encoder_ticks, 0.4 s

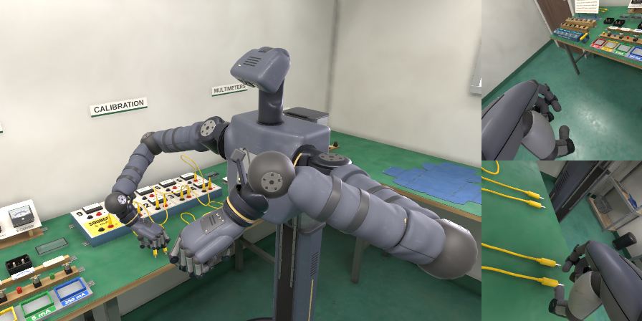R joints 42 71 -70 109 105 -80 -108, 306 -302 26, 0 0 -100, -73 68 1, 13, tips 18 27 106, 17 67 108, 7 44 75, -10 40 66, -21 39 60. L joints 92 71 -65 116 97 -75 29, 472 243 371, -8 -20 -98, -92 38 0, 14, tips 17 -27 107, 17 -67 107, 6 -43 74, -10 -40 66, -21 -39 60. Torso joints 717. Base. Camera 751 664 776, -61 -69 -37, -75 66 0
2523,2860,1255,3293,3239,1143,820,13,18,27,106,17,67,108,7,44,75,-10,40,66,-21,39,60,3098,2856,1304,3370,3151,1189,2382,14,17,-27,107,17,-67,107,6,-43,74,-10,-40,66,-21,-39,60,717,0,0,2048

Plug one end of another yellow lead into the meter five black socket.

2499,2839,1246,3261,3217,1174,807,14,18,26,106,17,67,108,7,44,75,-10,40,66,-21,39,59,3098,2856,1304,3370,3151,1189,2382,13,17,-27,107,17,-67,107,7,-43,74,-10,-40,66,-21,-39,60,717,0,0,2048
